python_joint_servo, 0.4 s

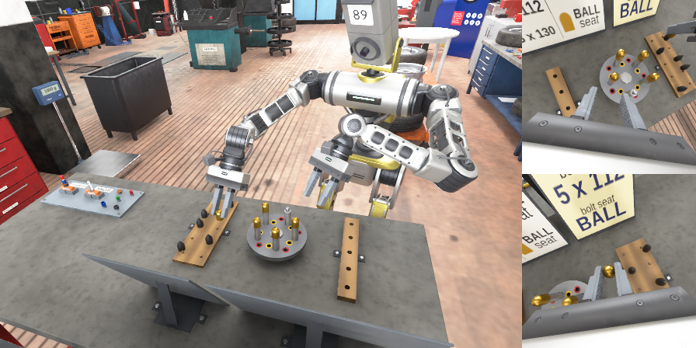R joints 67 24 -46 70 -139 77 23, 680 -193 148, 61 6 -79, 11 -99 0, 21. L joints 72 20 -61 102 -131 92 48, 527 19 179, 54 -20 -82, -34 -94 0, 42. Torso joints 419. Base. Camera 1109 260 680, -67 -48 -56, -55 83 -5
right.servo_j([1.168, 0.416, -0.796, 1.214, -2.431, 1.348, 0.405])
right.gripper.move(0.021)
left.servo_j([1.254, 0.350, -1.065, 1.775, -2.293, 1.608, 0.837])
left.gripper.move(0.042)
torso.move(0.419)
base.move(0.000, 0.000, 0.000)

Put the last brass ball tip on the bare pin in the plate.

right.servo_j([1.107, 0.447, -0.797, 1.567, -2.396, 1.513, 0.503])
right.gripper.move(0.000)
left.servo_j([1.201, 0.593, -0.984, 1.951, -2.252, 1.665, 0.898])
left.gripper.move(0.090)
